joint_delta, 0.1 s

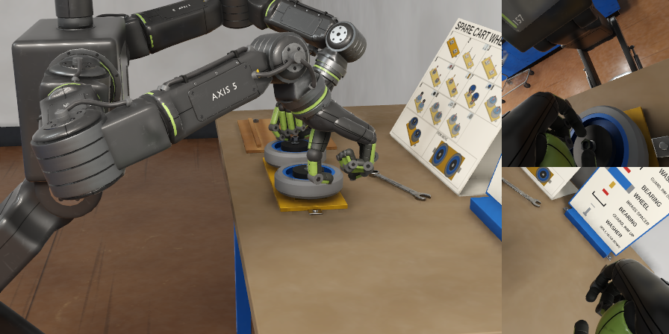R joints 84 87 -67 117 88 -70 16, 425 -364 120, 0 0 -100, 96 27 0, 13, tips 18 27 107, 17 67 107, 7 43 74, -10 40 66, -22 39 59. L joints 105 24 -112 79 141 -92 -113, 425 98 51, 0 1 -100, 94 33 0, 8, tips 18 -31 107, 18 -63 108, 6 -44 67, -10 -42 58, -22 -41 53. Torso joints 331. Base. Camera 200 -1458 508, 8 95 -31, 100 -9 -2

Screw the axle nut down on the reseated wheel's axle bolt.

R500500500499501499499501t499500499i500500500m500500500r500500500l500500500 L515588493582517658706501t500500500i500500500m500500506r500503504l500501503 B500500500
